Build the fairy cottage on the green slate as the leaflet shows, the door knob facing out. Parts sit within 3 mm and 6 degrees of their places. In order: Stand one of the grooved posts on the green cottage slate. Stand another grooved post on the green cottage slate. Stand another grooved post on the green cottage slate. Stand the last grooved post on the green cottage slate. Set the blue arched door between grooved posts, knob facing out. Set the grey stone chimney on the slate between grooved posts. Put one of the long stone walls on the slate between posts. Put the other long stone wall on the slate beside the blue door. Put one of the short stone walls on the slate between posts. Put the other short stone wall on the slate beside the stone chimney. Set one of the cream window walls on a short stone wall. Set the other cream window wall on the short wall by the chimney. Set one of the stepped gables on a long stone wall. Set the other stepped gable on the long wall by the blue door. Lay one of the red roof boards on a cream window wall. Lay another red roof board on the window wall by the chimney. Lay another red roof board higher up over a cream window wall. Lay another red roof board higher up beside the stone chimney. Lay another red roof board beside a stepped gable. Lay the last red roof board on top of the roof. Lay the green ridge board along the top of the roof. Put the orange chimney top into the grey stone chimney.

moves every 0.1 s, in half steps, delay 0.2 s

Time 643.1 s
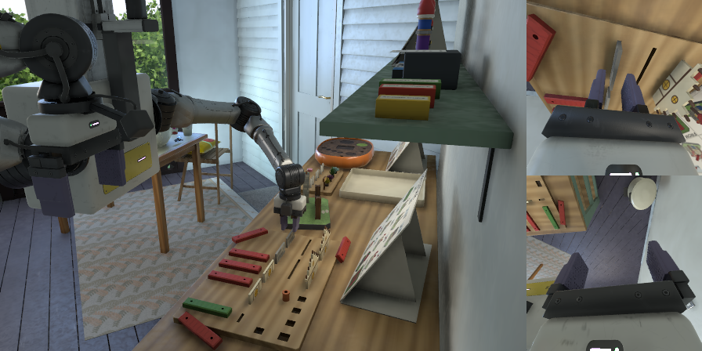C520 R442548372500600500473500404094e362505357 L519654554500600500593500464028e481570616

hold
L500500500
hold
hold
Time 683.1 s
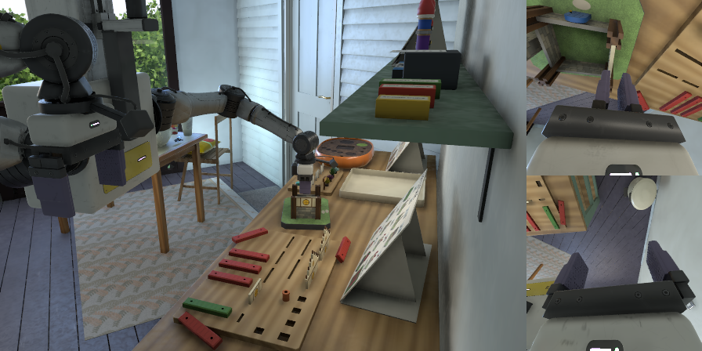C520 R442548372500600500473500404094e362505357 L534638592500600500482500402017e467560628

L470508424500536500500
L472508423500536500500
L469510422499536503500
L469508422498536501500
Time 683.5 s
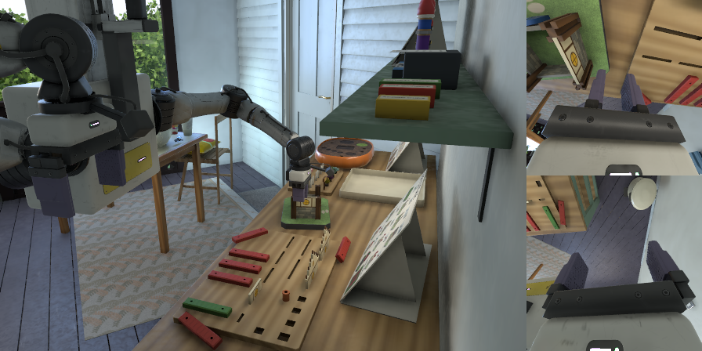C520 R442548372500600500473500404094e362506357 L527639576501600500457500410028e471561625

L470508424500536500500
L470508424500534500500
L471510421500534500500
L469508422500536500500
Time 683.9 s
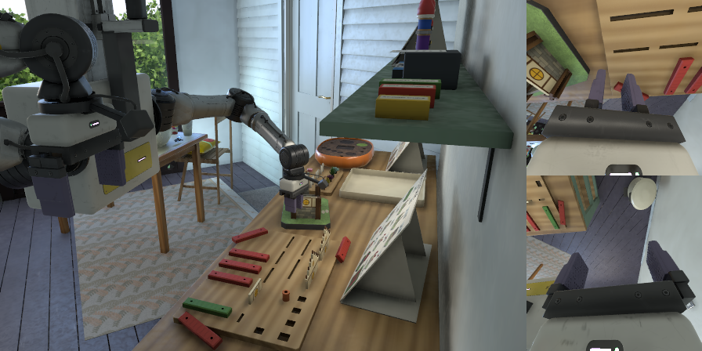C520 R442548372500600500473500404094e362506357 L520641557500600500432500427028e477564621

L469508422500536500500
L469508422498536501500e541514458
L469510422498536501500e543510454
L472508423500536500500e543516449
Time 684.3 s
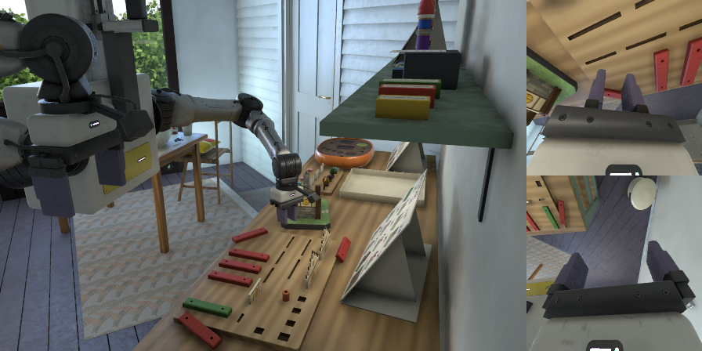C520 R442548372500600500473500404094e362505357 L513643539500600500414500448028e485567613

L472508423500534500500e541522446
L469508422500534500500e542518440
L469508422500536500500e539520437
L470508424500536500500e537520434
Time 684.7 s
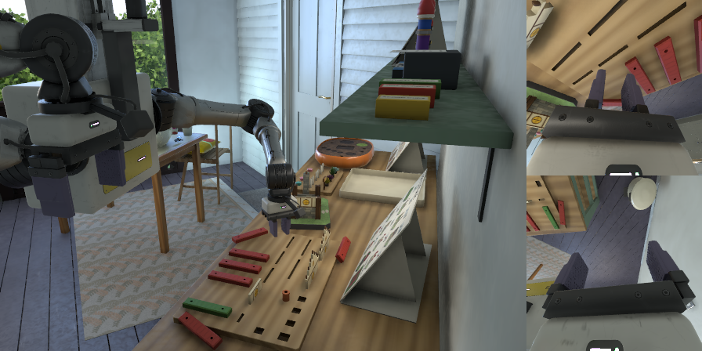C520 R442548372500600500473500404094e362505357 L507645524500600500405500470028e495571600

L469510422500536500500
L469508422500536500500
L469508422498534501500
L470508424498534501500
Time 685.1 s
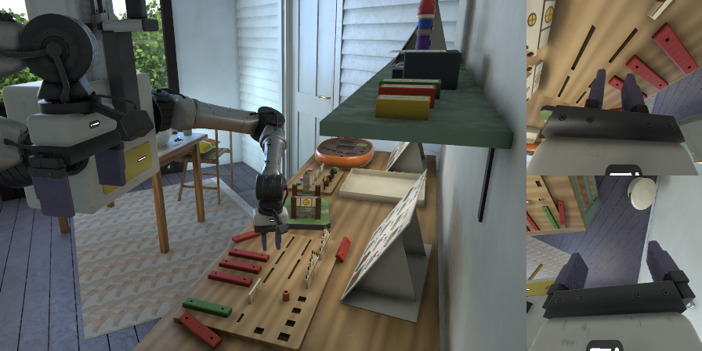C520 R442548372500600500473500404094e362505357 L500647507500600500400500497028e503576585

L470508424500536500500
L470510424500536500500e520510416
L474516433500530500500e514510425
L480522446500524500500
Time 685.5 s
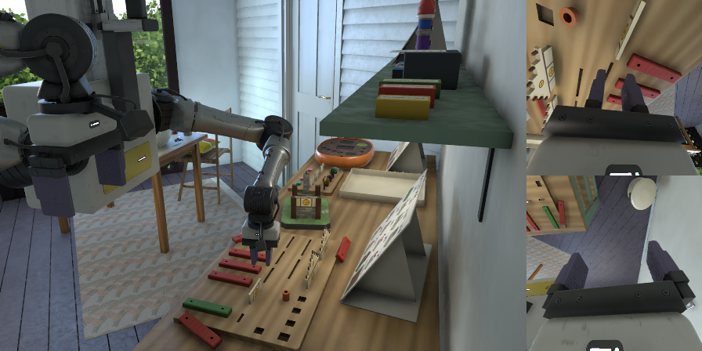C520 R442548372500600500473500404094e362505357 L494649490500600500403500524028e508579567

L486528468500514500500
L494528485500506500500
L499520496
L500510500
